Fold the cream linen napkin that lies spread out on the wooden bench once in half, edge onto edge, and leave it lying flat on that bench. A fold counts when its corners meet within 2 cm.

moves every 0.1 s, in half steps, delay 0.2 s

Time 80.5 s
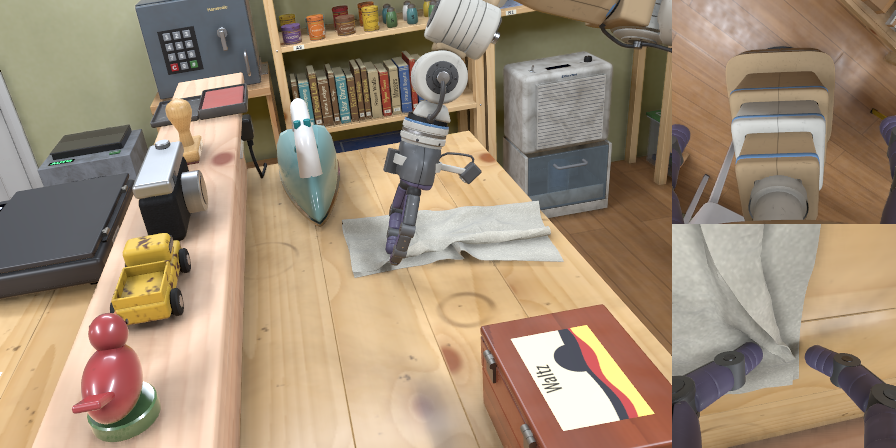C528 R506613438466591476507477403029t500477646i500522647e554535502 L622603428500600500428500570126t500575646i500426647e663526395

R503494483497502506500e497516491
R503494483497500506500e499512490
R503492483497500506500e499512493
R502486487496500504500e497510491
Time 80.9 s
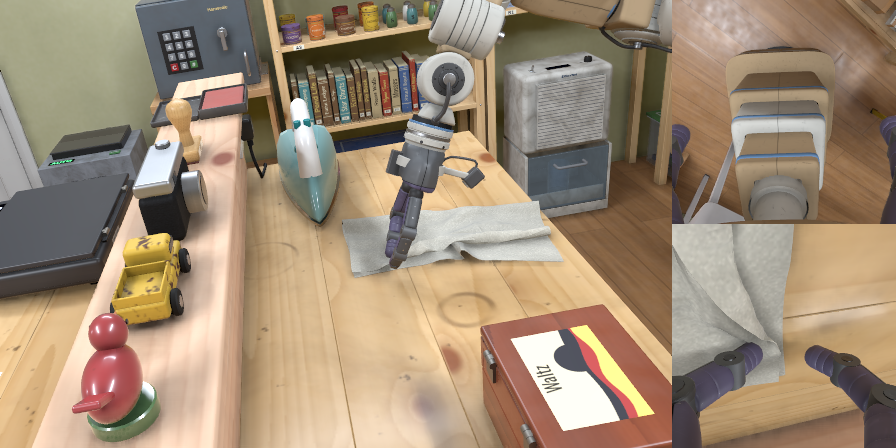C528 R505612434462589475508476403029t500477646i500522647e554537501 L622603428500600500428500570126t500575646i500426647e663526395

R503478492497500503500e499506493
R503466500e502498496
R504462507501496499500t500506500i500495500e504490499
R507466513508480500500e503490506
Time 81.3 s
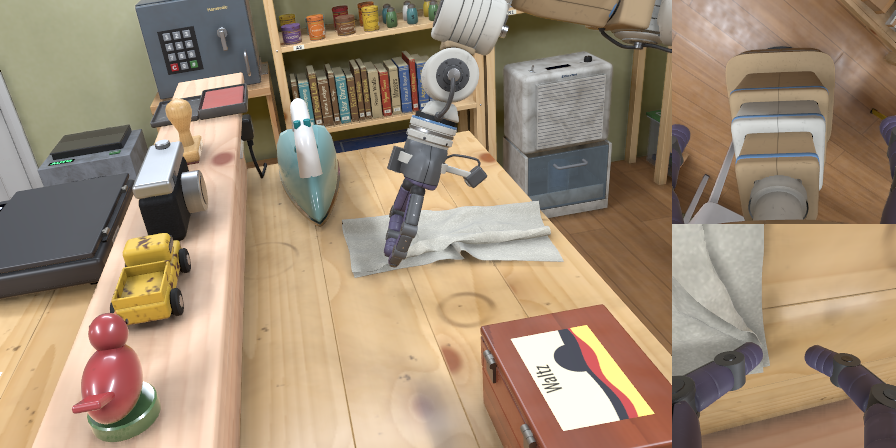C528 R505609432460587473509474404029t500477646i500522647e553539500 L622603428500600500428500570126t500575646i500426647e663525395

R508472517514460503500t500506500i500495500e503486511
R508480520516444502500t500506500i500495500e501488516
R508484520514436500500t500506500i500495500
R505490520510434499500t500505500i500495500
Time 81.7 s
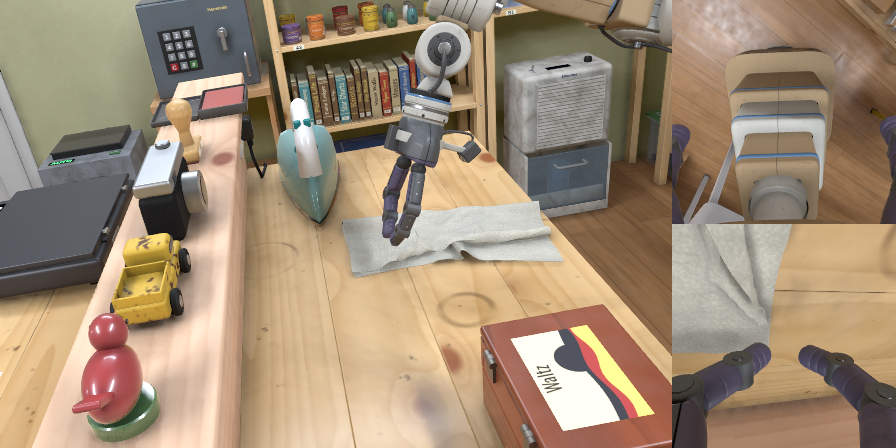C528 R506603435465589471528481406017t500484646i500517647e554536503 L622603428500600500428500570126t500575646i500426647e663526395

R505494520507432499500t500503500i500495500
R505496520504432499500t500504498i500495498
R504498518500432500500t500510496i500486494
R504500518499432501500t500500501i500499500
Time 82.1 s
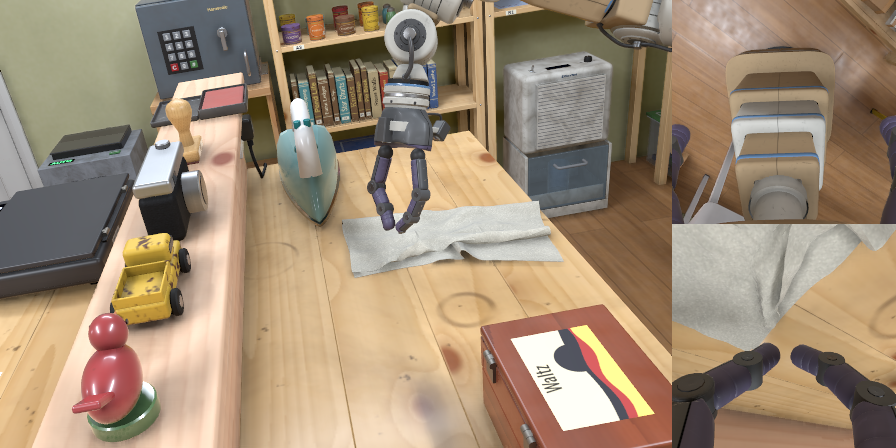C528 R507602439482592464570486430006t500489646i500512647e554534508 L622603428500600500428500570126t500575646i500426647e663526395

R505502520494432503500t500497502
R505502520490432504500t500497501
R505502520487434504500i500501501
R505502520484434507500
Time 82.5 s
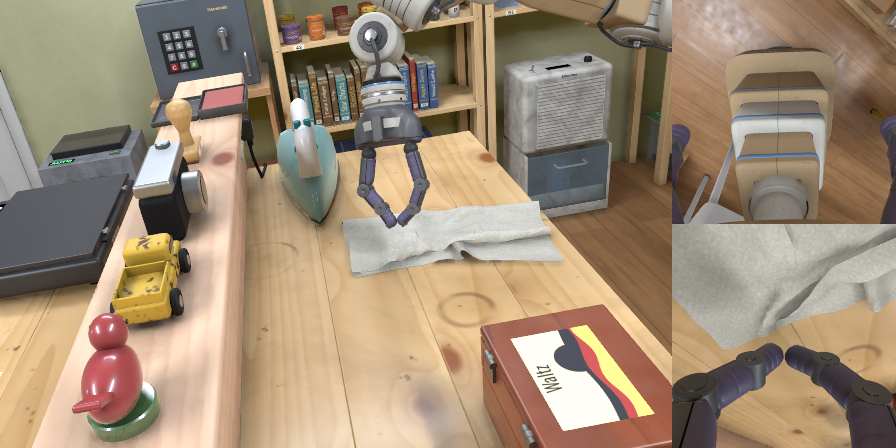C528 R508602442501590457595486473002t500491646i500509646e553534508 L622603428500600500428500570126t500575646i500426647e663526395

R505504520481436509500
R508504523480438511500
R509504524478442512500
R508502520483456514500
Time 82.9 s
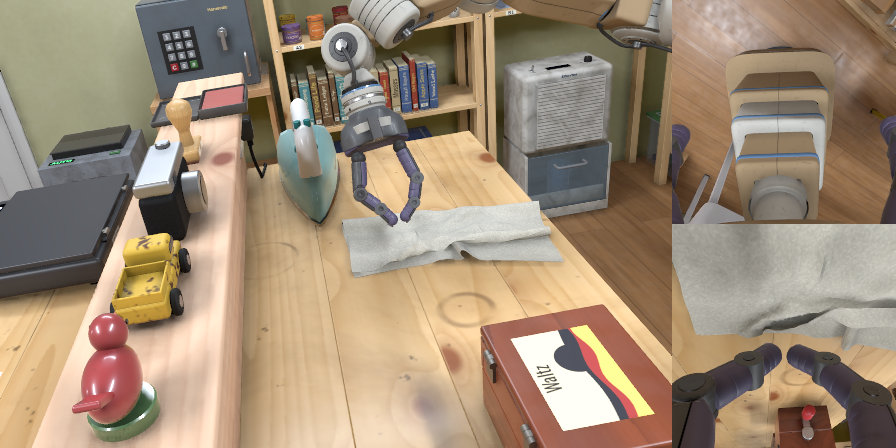C528 R508604446519585452597491522003t500490646i500510647e552537508 L622603428500600500428500570126t500575646i500426647e663526395

R508502514490472510500
R507498507494486506500
hold
hold
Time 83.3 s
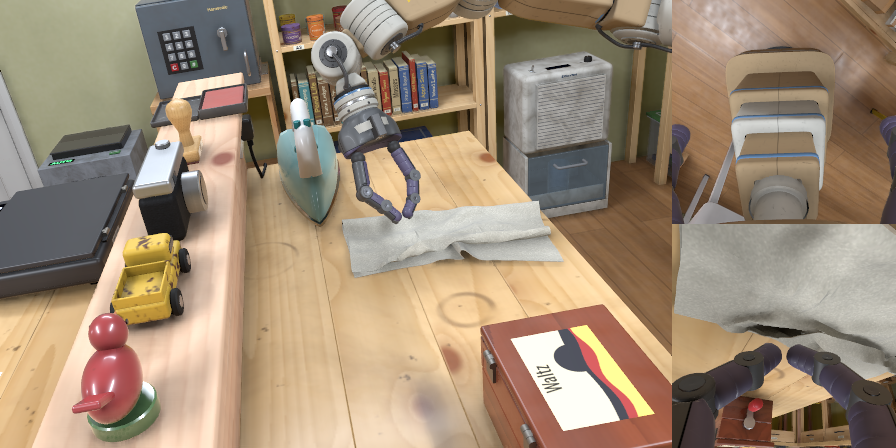C528 R509605450527582449587502550003t500490646i500510647e551540510 L622603428500600500428500570126t500575646i500426647e663526395

hold
R506508503501502501500
R508520503501506501500
R511532500503510503500
R514538495506512506500
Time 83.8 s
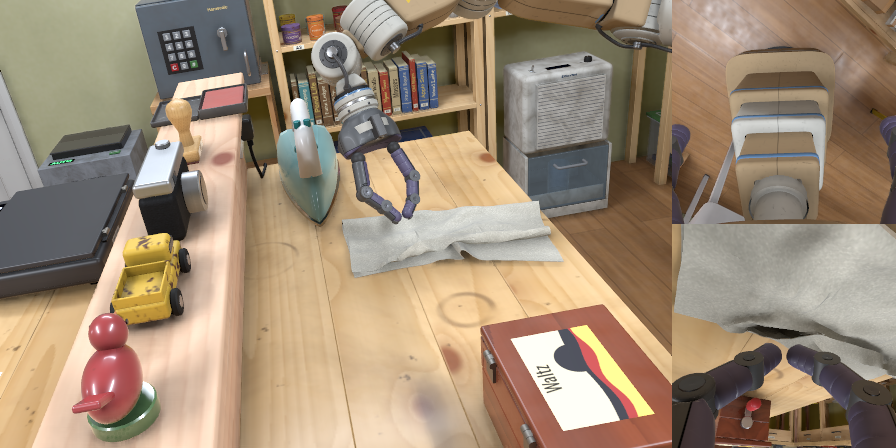C528 R509606450526582449587503550003t500490646i500510647e551540511 L622603428500600500428500570126t500575646i500426647e663526395

R520528478506514506500
R525508460503514506500
R525498451503510506500
R521494450
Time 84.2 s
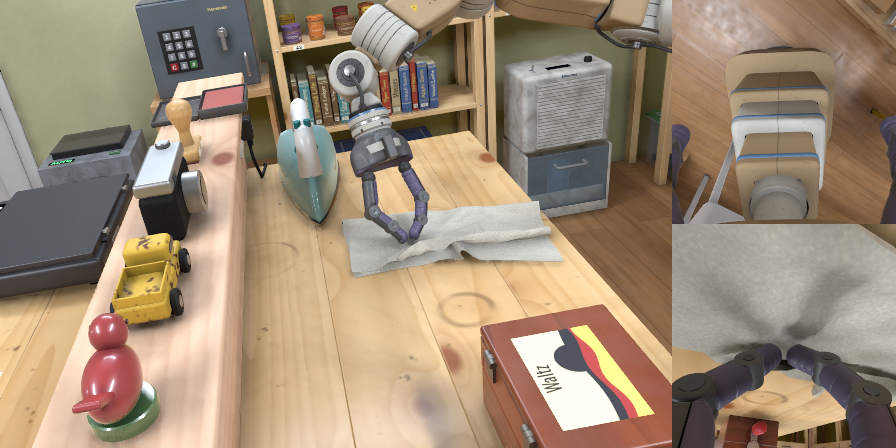C528 R511613448520584450590504543003t500490646i500510647e551540515 L622603428500600500428500570126t500575646i500426647e663526395

R520492451500502500500
R519486457
R519474485e502498490
R517464515
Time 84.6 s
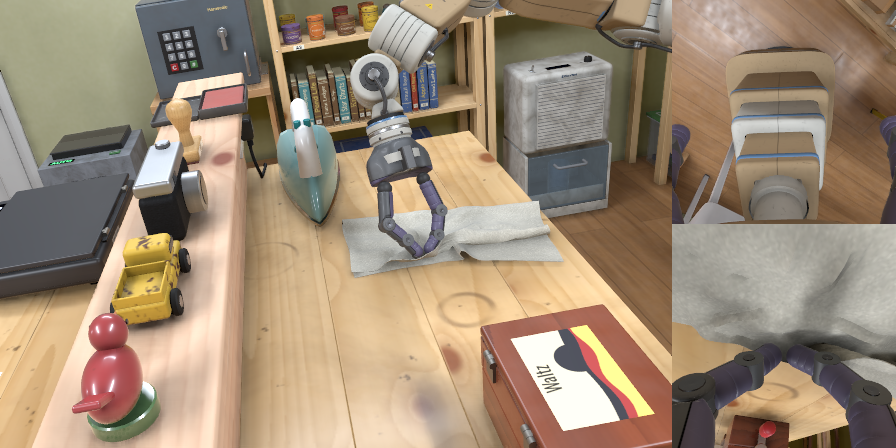C528 R515613437516585450592506538003t500490646i500509647e551539510 L622603428500600500428500570126t500575646i500426647e663526395

R512470538
R512480547
R509486538
R506492524
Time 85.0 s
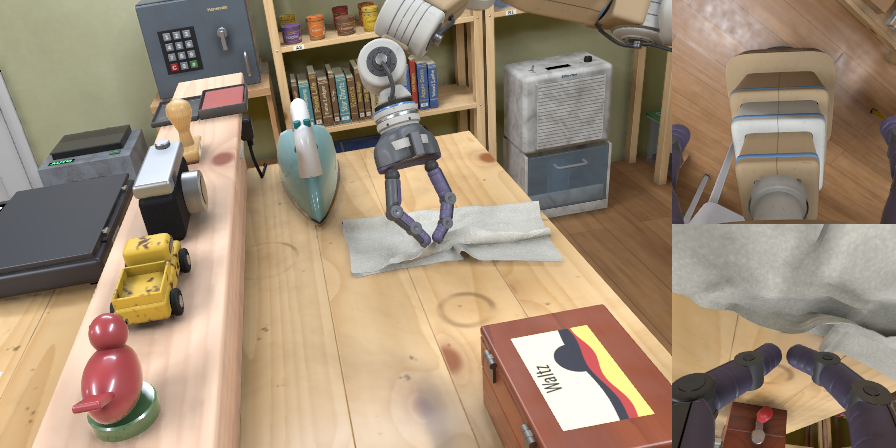C528 R518608437516585450592506538003t500490646i500510647e552537514 L622603428500600500428500570126t500575646i500426647e663526395

R505496511
hold
hold
R510498507501502499500
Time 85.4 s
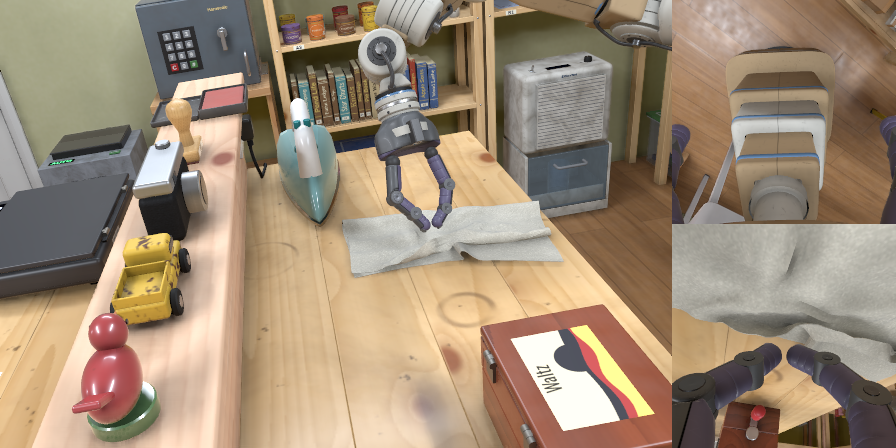C528 R519606445516585450592506538003t500490646i500509647e552535520 L622603428500600500428500570126t500575646i500426647e663526395

R521498516501506499500
R530500526503512497500
R539500535504518496500
R543502536504524493500
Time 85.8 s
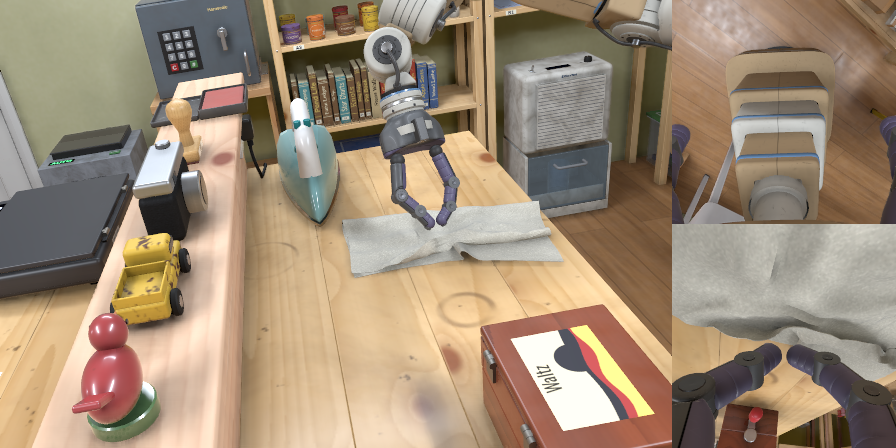C528 R521607447515585450594505535003t500490646i500509647e553535522 L622603428500600500428500570126t500575646i500426647e663526395

R542506535504524493500
R535518522506518494500
R528530504504514496500
R520524478502508496500
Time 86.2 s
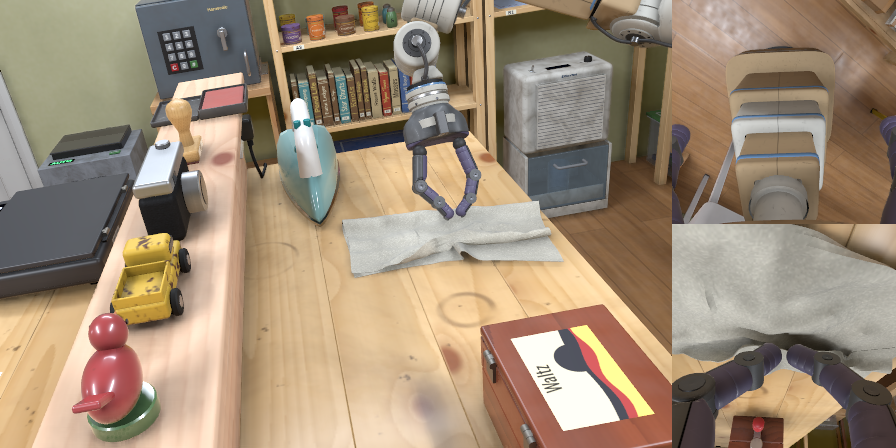C528 R529608454510586450598500519003t500490646i500510647e554536535 L622603428500600500428500570126t500575646i500426647e663526395

R515510458
R517500448
R518494447
R515488447
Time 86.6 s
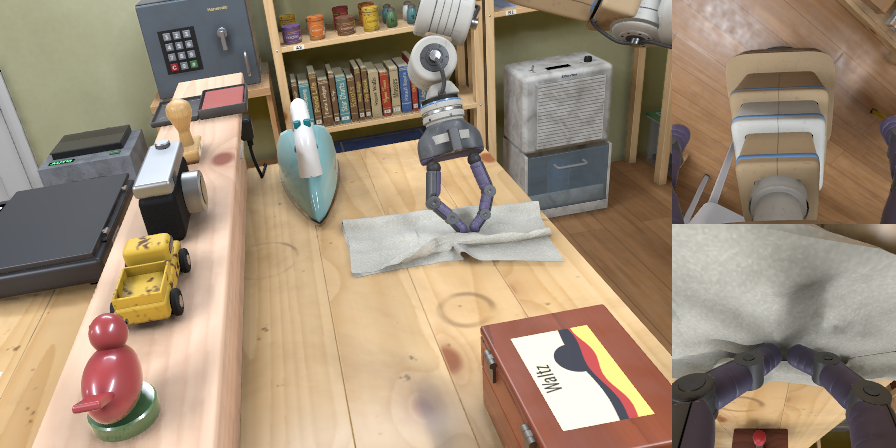C528 R533613449510587451599497514003t500490646i500509647e553538533 L622603428500600500428500570126t500575646i500426647e663526395

R514482454
R513472471e501494475
R514464489500498503500t500494500i500506500e504488490
R513468502503484511500t500485500i500514500e507482493
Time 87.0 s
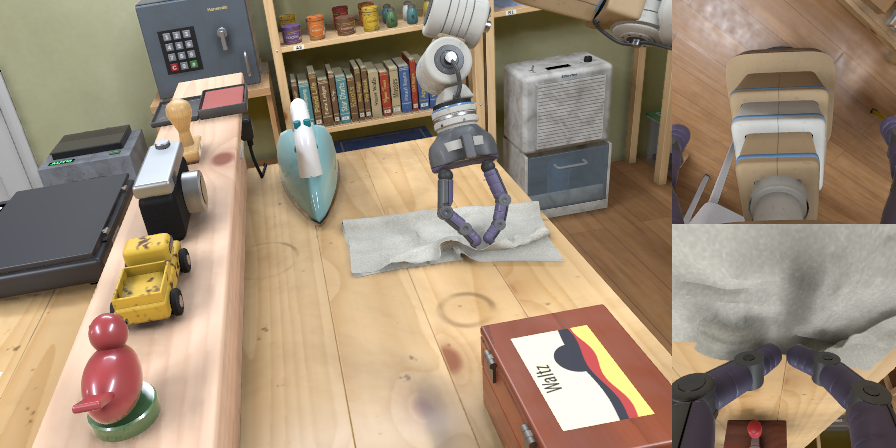C528 R536611438510587451599497514003t500490646i500510647e553535523 L622603428500600500428500570126t500575646i500426647e663526395

R514478509505468520500
R514484509509458524500
R513488507514454526500
R514490506515452527500i500502500
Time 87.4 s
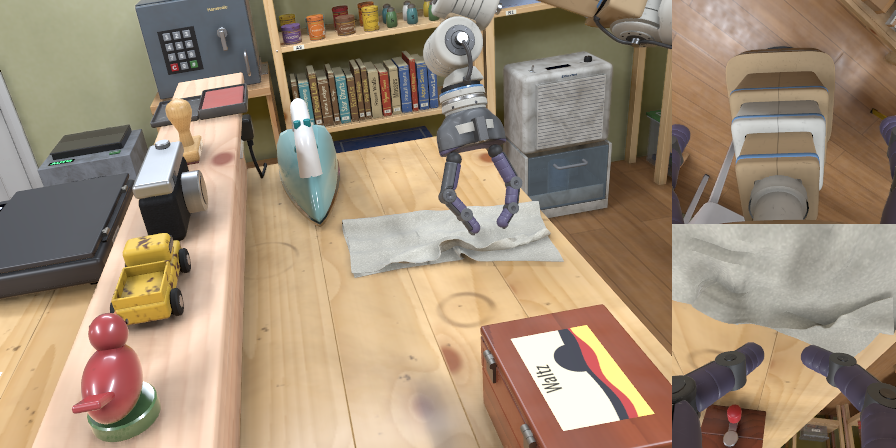C528 R538606439508589455595506530028t500477646i500521647e554531522 L622603428500600500428500570126t500575646i500426647e663526395

R514490506516450526500
R513494507519450523500e517478454
R513496507519450523500e508492456
R514496506519448520500e504502458
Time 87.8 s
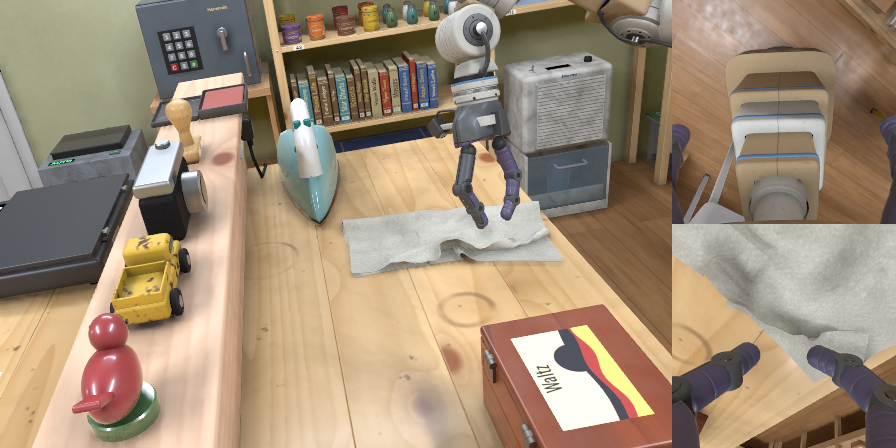C528 R540604440505595468576517563032t500475646i500524647e558524515 L622603428500600500428500570126t500575646i500426647e663526395

R513496507519448517500e497516459
R515498510519446515500e488532462
R515496510518448513500e482542467
R514496509511460509500e488530476
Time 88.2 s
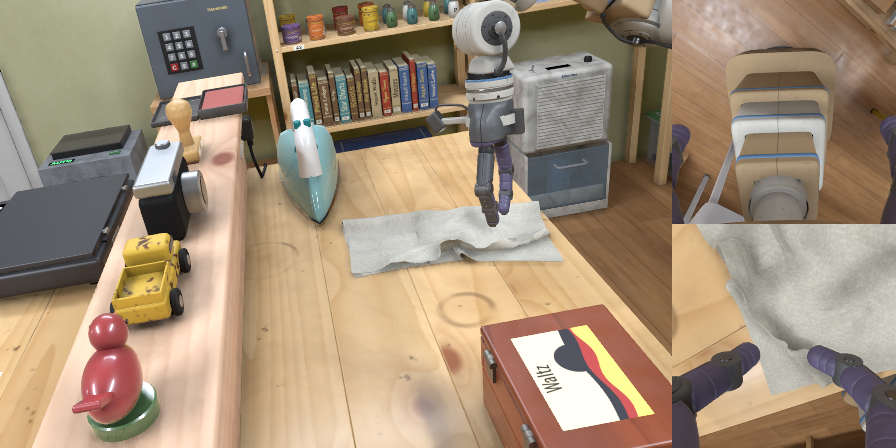C528 R542604442501599483543515589032t500475646i500524647e559524507 L622603428500600500428500570126t500575646i500426647e663526395

R513498507507476504500e497512489
R508498506503488503500
hold
hold
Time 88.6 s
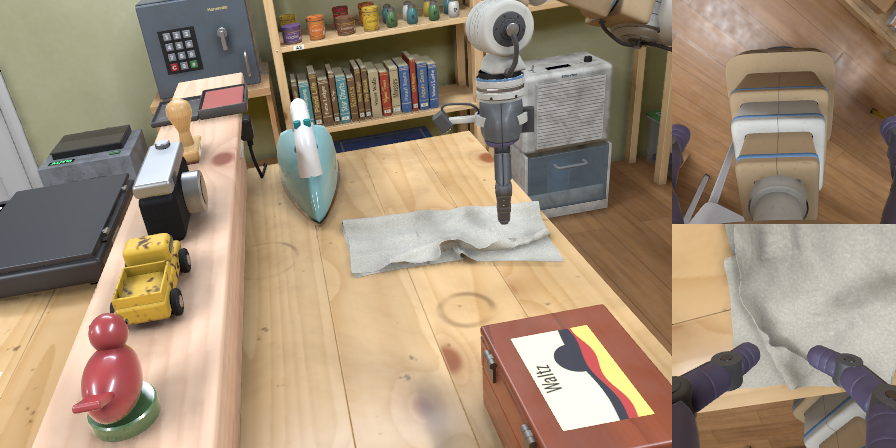C528 R544604444499599490518510598032t500475646i500524647e557530503 L622603428500600500428500570126t500575646i500426647e663526395

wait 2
R506500497500496500500t500505500i500495500
R507502493500488503500e495514489
R509504489500480503500t500503499i500495499e492524486
R510508488498474504500t500511496i500482494e490526484
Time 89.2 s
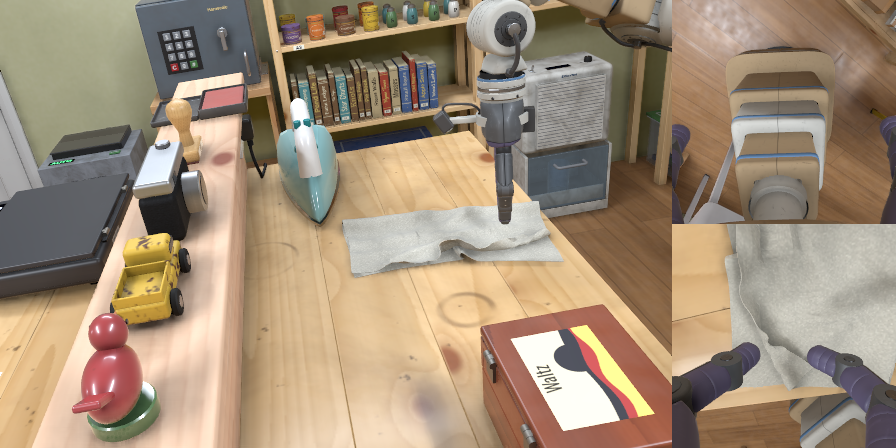C528 R544605444499599490516510598030t500476646i500523647e557530503 L622603428500600500428500570126t500575646i500426647e663526395

R509508489500472506500t500501500i500499500e493522487
R510508490498470507500e496516490
R510510490500470506500e497514491
R509512492500474506500i500504501e496516490
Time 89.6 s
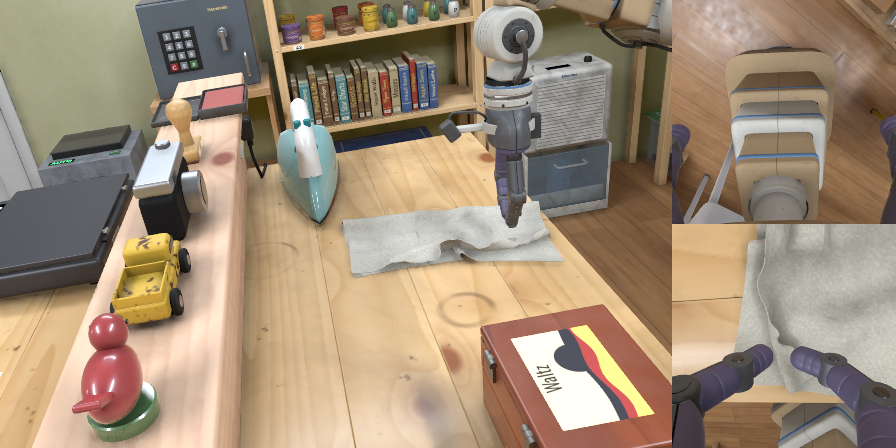C528 R545606442498599489501511599011t500485644i500512644e555534501 L622603428500600500428500570126t500575646i500426647e663525395

R507512493500484503500e495518491
R506514497
R503514497
R504514499
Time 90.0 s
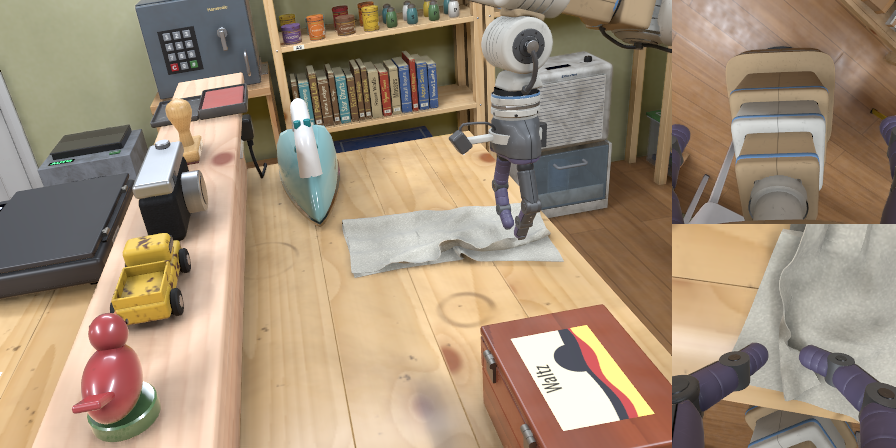C528 R547610440496599488480511597021t500481646i500518646e554537500 L622603428500600500428500570126t500575646i500426647e663526395

R504508499
R503502500
R503500500
hold
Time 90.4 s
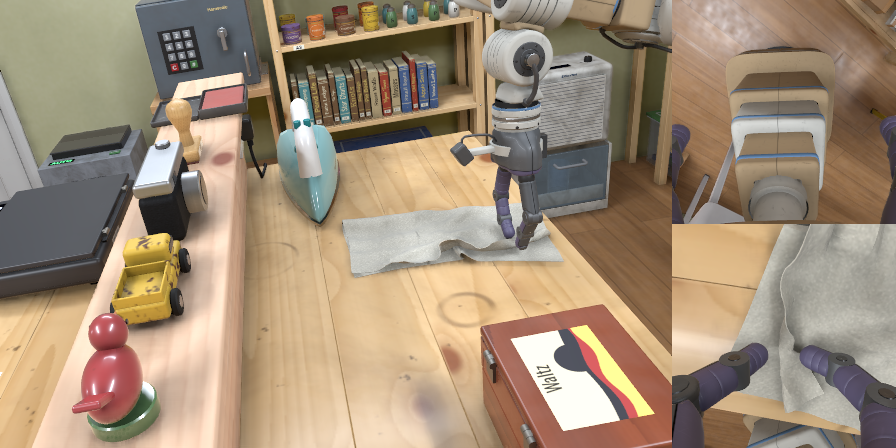C528 R547613439496599488480511597021t500481646i500519646e554539499 L622603428500600500428500570126t500575646i500426647e663526395

hold
hold
Rt500506498i500490497
Rt500503500i500497500
Rt500509497i500487495
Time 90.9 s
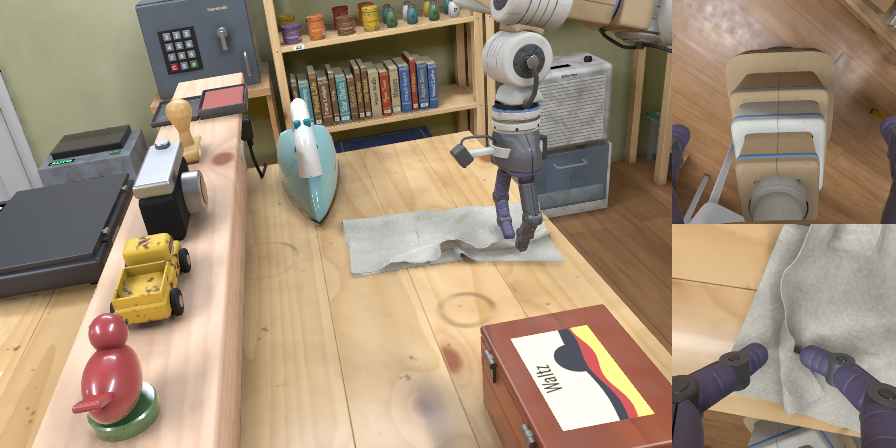C528 R547613439496599488480511597021t500481646i500518646e553539499 L622603428500600500428500570126t500575646i500426647e663525395

Rt500501501i500499501
R503498500t500503499i500494498
Rt500511496i500484493
Rt500520490i500472484
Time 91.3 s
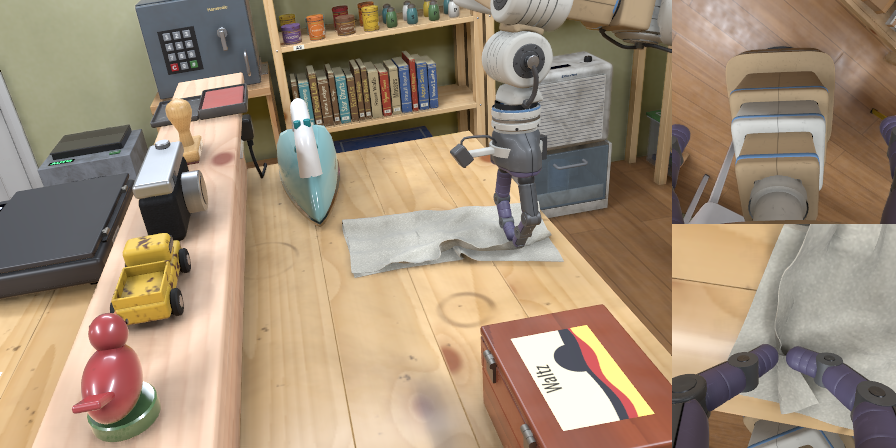C528 R547613439496599488480511597006t500487645i500510644e553539499 L622603428500600500428500570126t500575646i500426647e663525395

R504498502t500519490i500474484
Rt500521488i500473482
Rt500520489i500474483e499510493
R503498500t500521487i500472481
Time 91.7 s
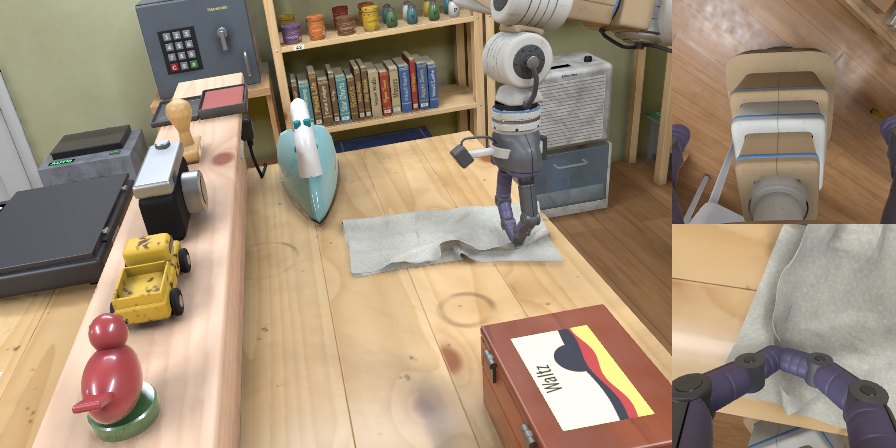C528 R547614439496599488480511597000t500493643i500502641e553539499 L622603428500600500428500570126t500575646i500426647e663525395

Rt500523486i500470479
Ri500469478
hold
Rt500524485
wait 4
R503494500500502500500
R504490499500504500500
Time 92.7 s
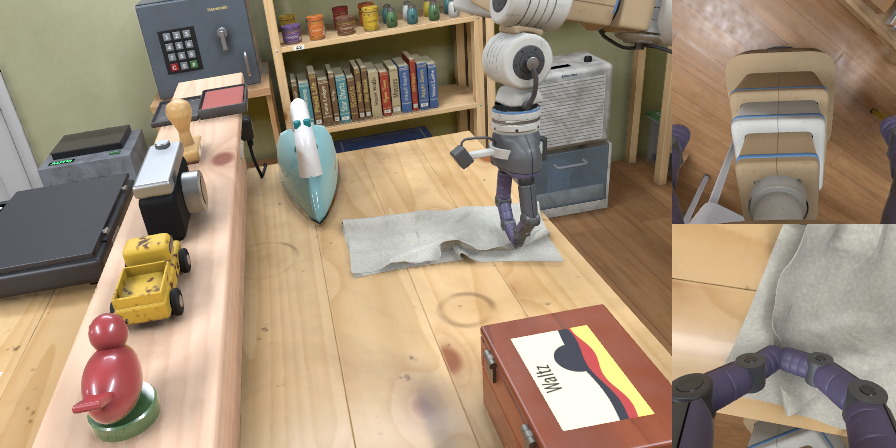C528 R547614439496599488480511597000t500493643i500502642e553540499 L622603428500600500428500570126t500575646i500426647e663526395

R504484499496510498500e504486502
R504480499494516497500e504482510
R503480500496518496500e504484507
R503484500497516497500t500499503i500504505e506484503
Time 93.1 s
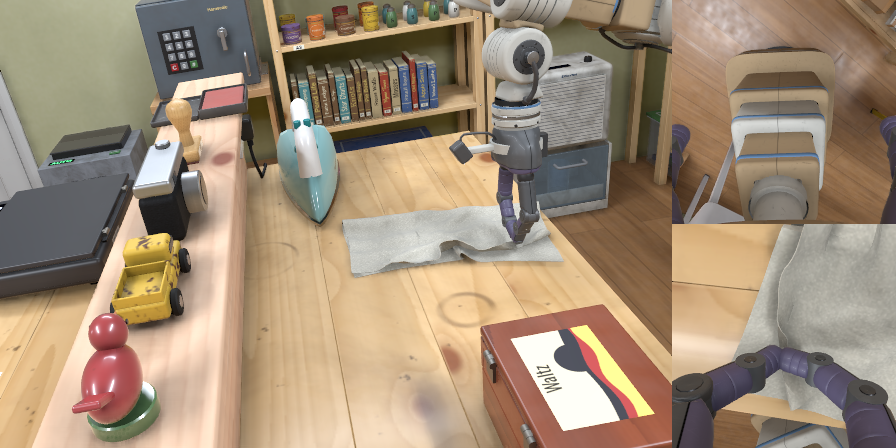C528 R547612439496599487485513598000t500493643i500502642e553539500 L622603428500600500428500570126t500575646i500426647e663526395

hold
Rt500500502i500502504
Rt500499500i500504501
Rt500486500i500517500
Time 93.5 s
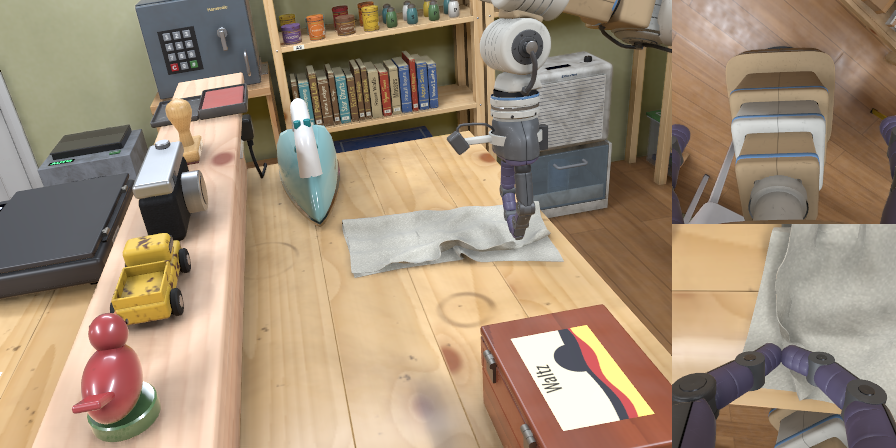C528 R547610438497599485494514599000t500491646i500506646e554535501 L622603428500600500428500570126t500575646i500426647e663526395

R504496502t500476500i500527500
R504494502t500479500i500523500e504490499
R506494503500498500500e506486500
R506494503e506488500
R506494503500498500500e504492499
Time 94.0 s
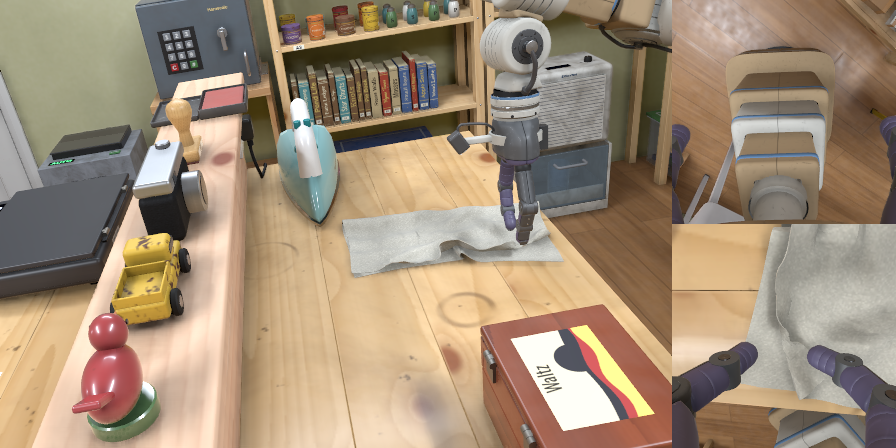C528 R547609438497599485494515599041t500470646i500528647e555535501 L622603428500600500428500570126t500575646i500426647e663526395

R506494503500498500500e504492499
R507492502499498501500e504490502
R507494502499498501500e504492502
R506494503500496500500e504492499
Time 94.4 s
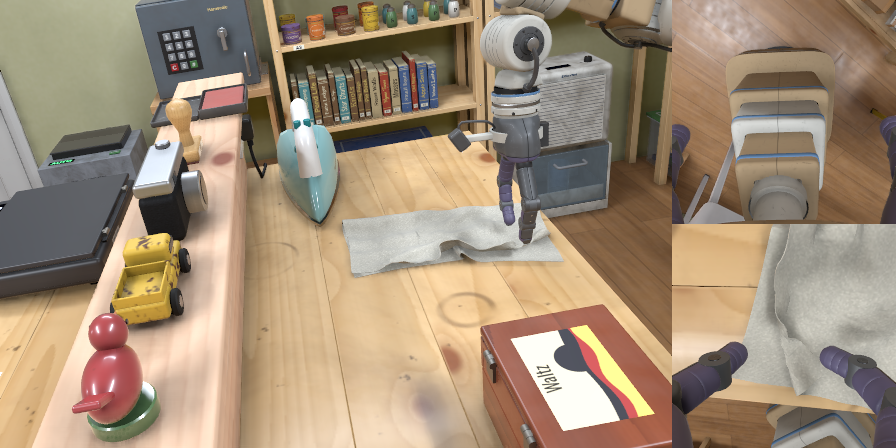C528 R547609439497599485493514599050t500467646i500533647e556532502 L622603428500600500428500570126t500575646i500426647e663526395

R506496503e504492499
R504500502500498500500
R506500500
R504500502
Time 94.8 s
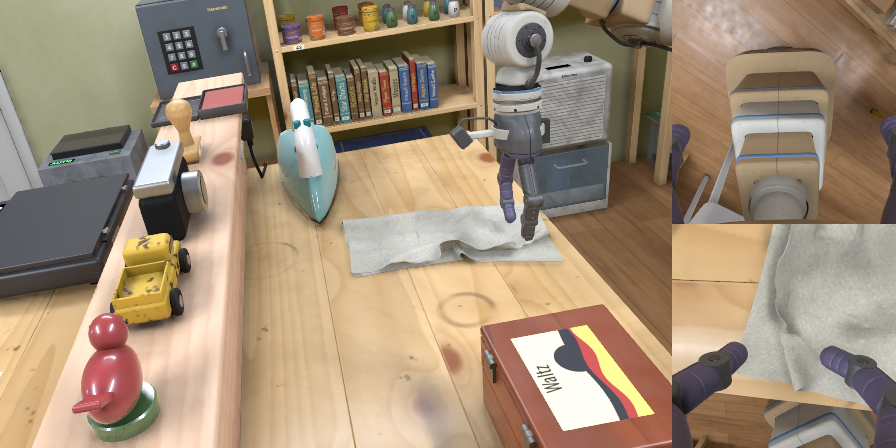C528 R548608439497599485490515598050t500467646i500533647e557530503 L622603428500600500428500570126t500575646i500426647e663526395

R504504502
R503512500
R503514500
R503514500
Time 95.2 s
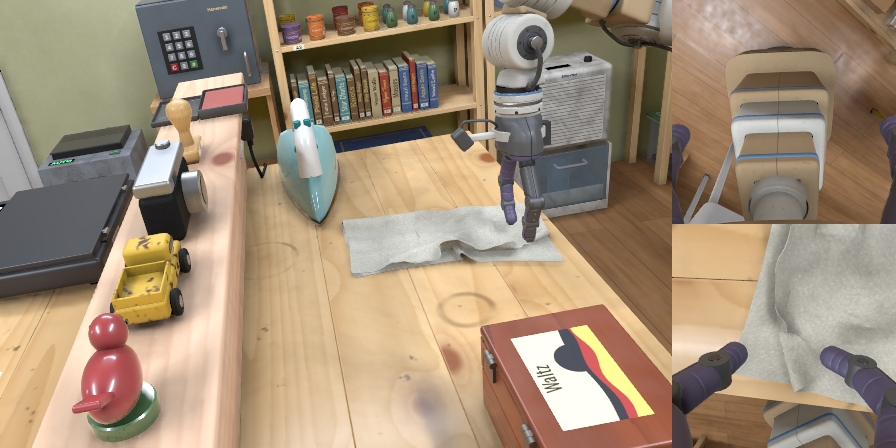C528 R548609439498599485490515598050t500467646i500533647e556530503 L622603428500600500428500570126t500575646i500426647e663526395

R503510500
R503506500t500503500i500498500
R504502499t500504499i500494499
R504498496t500502500i500499500
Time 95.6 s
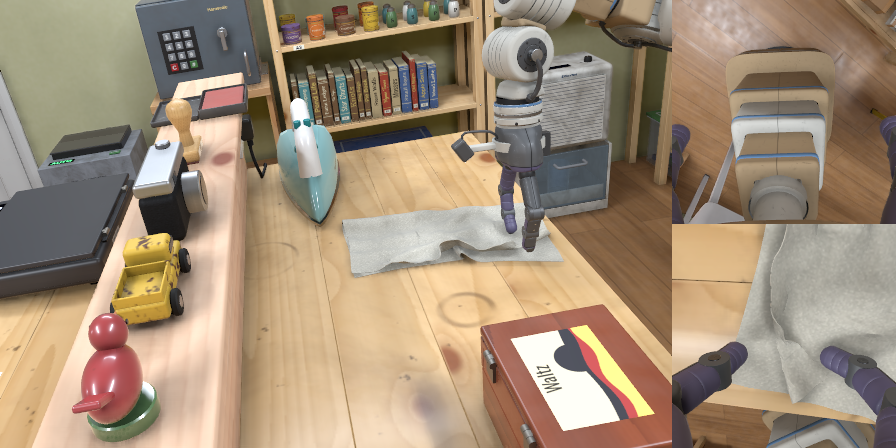C528 R548613439498599485490515598050t500467646i500533647e556532503 L622603428500600500428500570126t500575646i500426647e663526395

R504498493t500504499i500495499
R504498493t500513497i500482495e496514490
R504498493t500504500i500496500e493522490
R504498493t500501500i500498500e493522490
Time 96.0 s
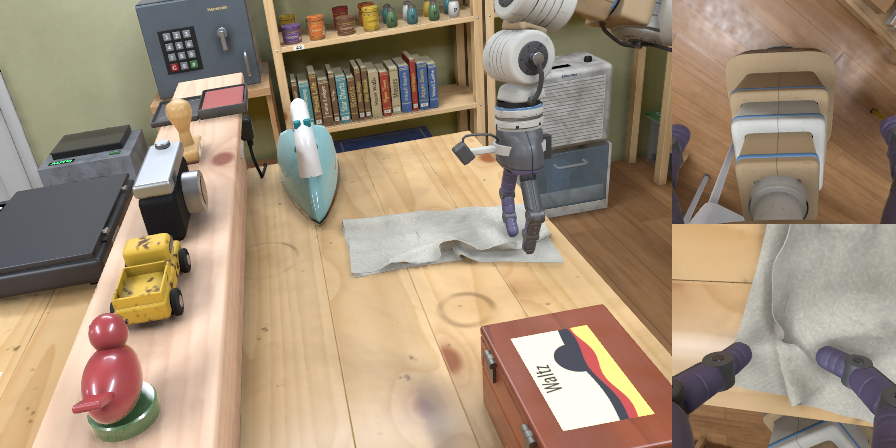C528 R548613439498599485490515598043t500470646i500530646e556532502 L622603428500600500428500570126t500575646i500426647e663526395

R504498493t500509498i500489497e493524487
R504498493t500500501i500501501e493524487
R504494496t500507498i500489497e497514491
R503486500t500498501i500503502
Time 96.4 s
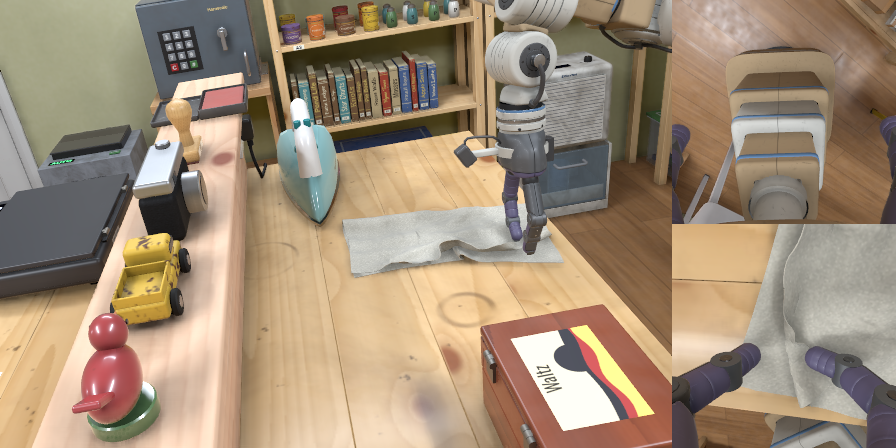C528 R549613437498599485490515598026t500478645i500520645e554536500 L622603428500600500428500570126t500575646i500426647e663526395

R503474503t500509498i500488497
R503464503t500498501i500503502e501498499
R504464502t500497502i500506503e500500497
R503472503500500500500i500509503e503492500
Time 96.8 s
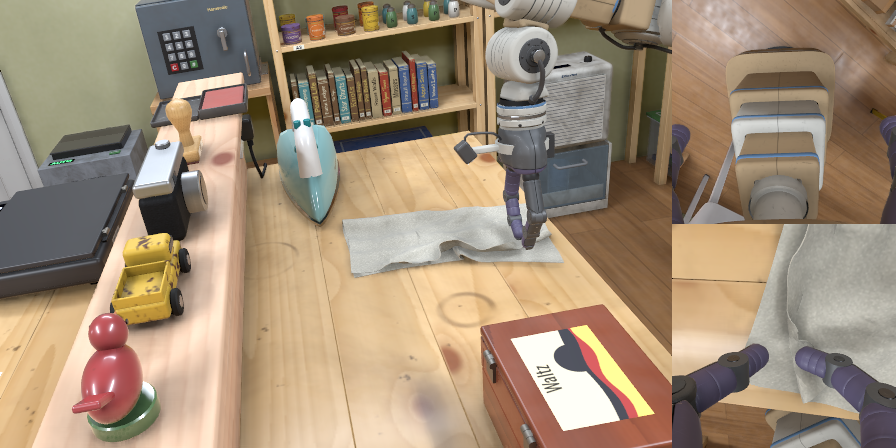C528 R549611437498599485490515598016t500482644i500515644e554537500 L622603428500600500428500570126t500575646i500426647e663526395

R504480502
hold
hold
hold
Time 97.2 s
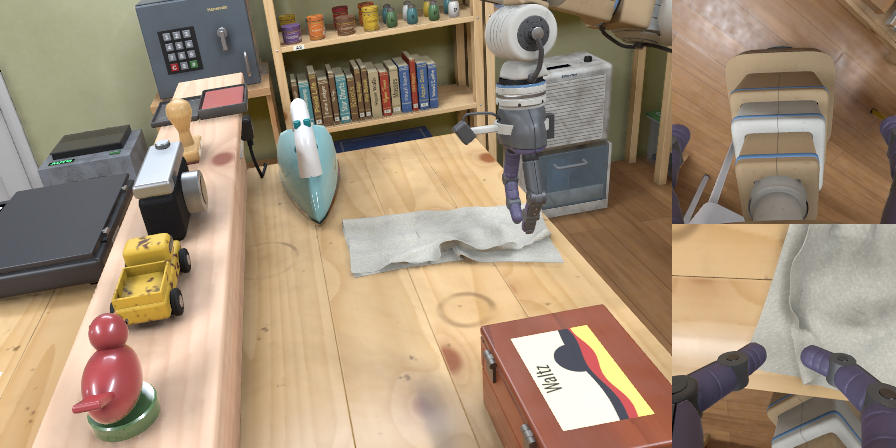C528 R549605437498599484490515598024t500480646i500520646e555536500 L622603428500600500428500570126t500575646i500426647e663526395

hold
R500498508t500491500i500508500
R495500518503498503500t500487500i500512500
R491502534505496509500e502486517
R488504545508494512500t500495500e505476523
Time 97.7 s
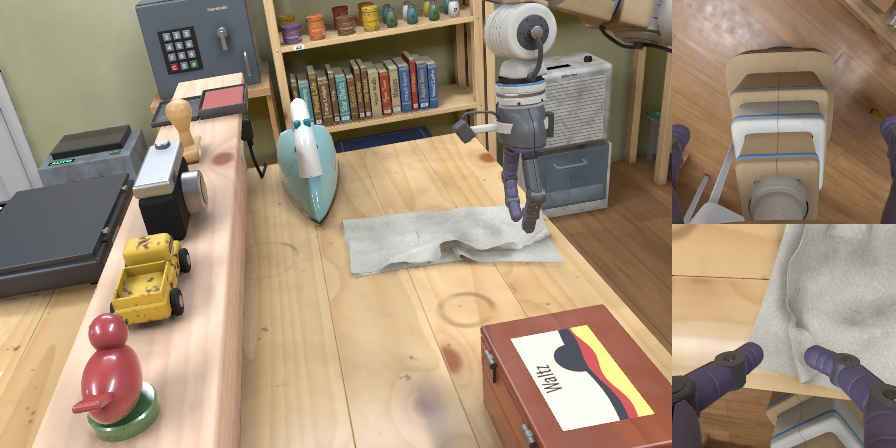C528 R548605438497599485490515598033t500475646i500524647e554535501 L622603428500600500428500570126t500575646i500426647e663526395

R486506552511494512500e505478523
R486506549511494512500e504484518
R492510532507496507500e503490511
R498512516504498504500e501496504
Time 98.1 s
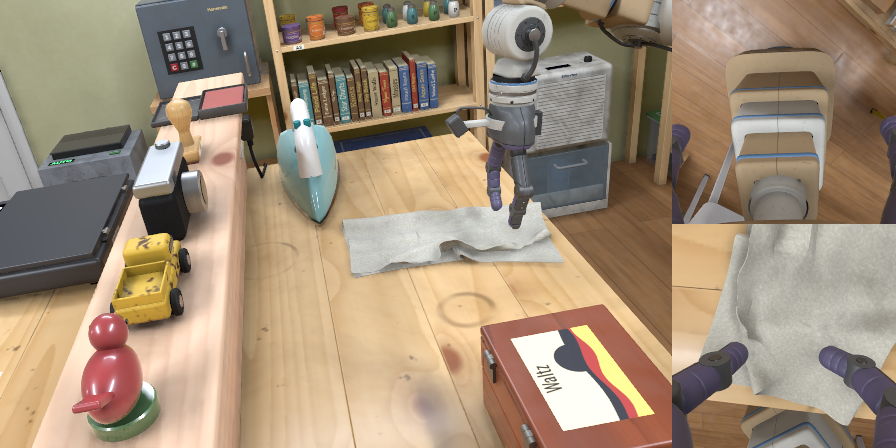C528 R545607448490599491485508599049t500467646i500532647e555532506 L622603428500600500428500570126t500575646i500426647e663526395

R503516506504500502500e503500489
R503518500508500500500t500497500i500503500e505500476
R503516500507500499500e505500473
R504514499506500500500t500498500i500502500e505498479
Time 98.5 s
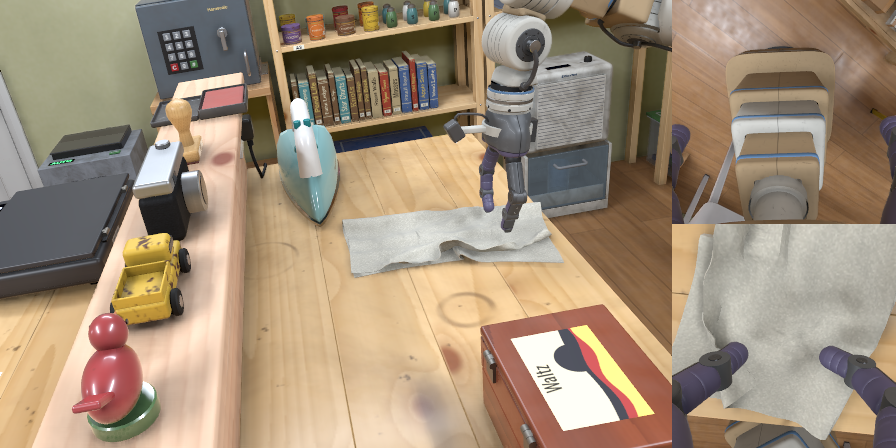C528 R544611451488599495483503599049t500467646i500532647e556530507 L622603428500600500428500570126t500575646i500426647e663526395

R503510500e502502487
R503504500e502500493
hold
R503498500
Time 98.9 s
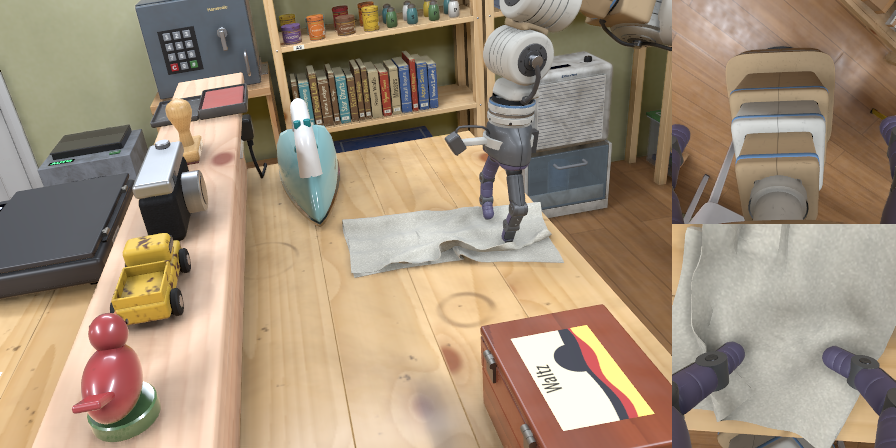C528 R544614451488599498483500599053t500465646i500535647e557530504 L622603428500600500428500570126t500575646i500426647e663526395

hold
Rt500505499i500493499
Rt500513497i500481496
Rt500521494i500470491
Rt500517496i500477493
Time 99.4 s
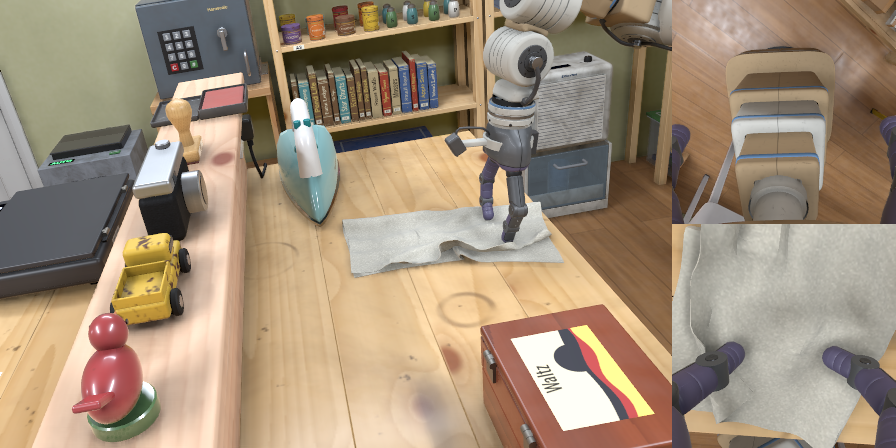C528 R544614451488599498483500599053t500465646i500535646e557529504 L622603428500600500428500570126t500575646i500426647e663526395

R504496499t500493503i500511504
hold
R503496497
hold
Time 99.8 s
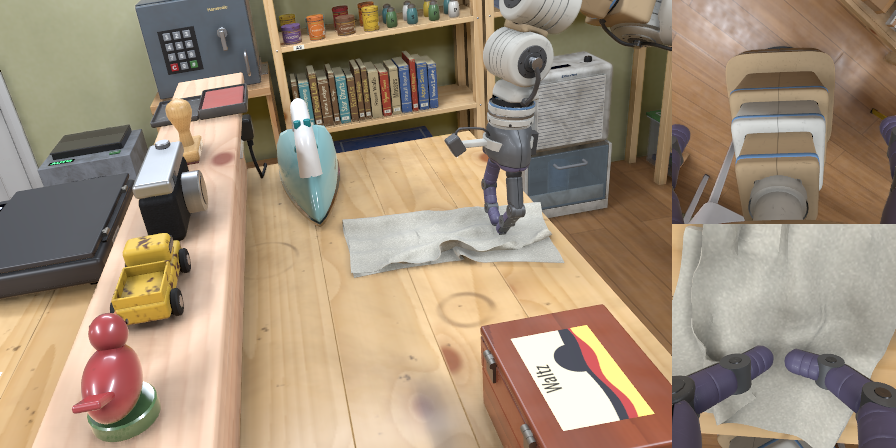C528 R544615451488599498483500599012t500483643i500511641e557529504 L622603428500600500428500570126t500575646i500426647e663526395

R503498500t500498500i500504500
R503496500i500503500
Ri500503500
R503498500499500499500
R501500501496500496500t500499500i500502500
